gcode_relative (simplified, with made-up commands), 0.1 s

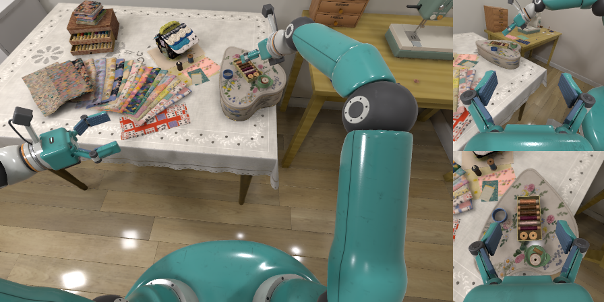R 771 -122 172, 65 31 -69, 43 -90 0, 86. L 429 242 237, 46 -88 -7, -87 -47 12, 96. Camera 128 -2 637, 51 -2 -86, -3 -100 0

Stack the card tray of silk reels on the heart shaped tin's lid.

T1 G91 G1 X-5.5 Y-2.5 Z2.4 A0.0 B0.0 C0.0 S96.0
